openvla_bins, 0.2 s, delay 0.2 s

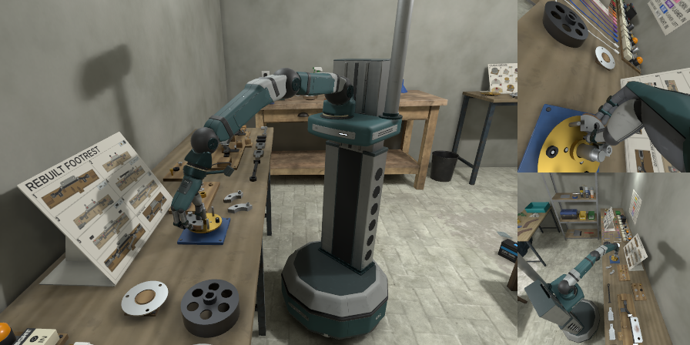R -193 145 837, 2 84 54, -55 46 -69, 22, tips 16 14 126, 21 51 124, 7 51 122. Base. Camera 508, -4 -92 -39

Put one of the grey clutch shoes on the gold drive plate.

128 128 128 128 128 128 84 126 105 128 128 135 131 130 138 135 128 128 128
